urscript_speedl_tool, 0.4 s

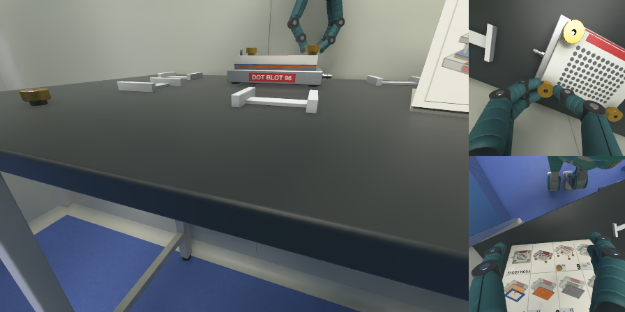R 289 -205 -15, 0 100 0, -77 0 64, 126, tips 0 -75 146, 12 74 147, -12 74 147. L 170 -24 524, 0 100 0, -100 0 -5, 16, tips 0 17 145, 12 -17 147, -12 -16 146. Base. Head 40 25. Camera 52, 0 42 91, 100 0 0

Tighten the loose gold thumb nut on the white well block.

speedl(in_tool([0.000, 0.000, 0.000, 0.00, 0.00, 0.00]), a=5) # right
rq_move(0) # right
set_thumb([0.000, 0.000, 0.000]) # right
set_index([0.000, 0.000, 0.000]) # right
set_middle([0.000, 0.000, 0.000]) # right
speedl(in_tool([-0.004, -0.003, 0.000, 0.01, 0.01, 1.92]), a=5) # left
rq_move(253) # left
set_thumb([0.000, -0.003, -0.001]) # left
set_index([0.000, 0.006, -0.001]) # left
set_middle([0.000, 0.003, -0.001]) # left
set_base([0.000, 0.000, 0.000])
set_head([0.00, 0.00])
